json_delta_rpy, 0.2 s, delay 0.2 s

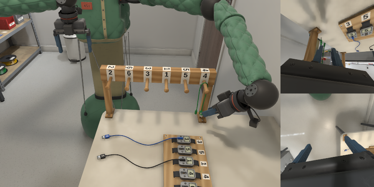R 640 -19 1038, 0 0 -100, 0 100 0, 110. L 889 496 891, -50 -44 -74, 60 -80 7, 28. Camera 1476 223 1419, -80 3 -60, 4 100 -1

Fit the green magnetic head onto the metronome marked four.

{"right": {"position": {"x": 0.0, "y": 0.1, "z": 0.0}}, "left": {"position": {"x": -4.5, "y": -5.1, "z": -12.2}, "rotation": {"roll": -0.5, "pitch": 1.3, "yaw": -0.5}, "grip": 0.18}}
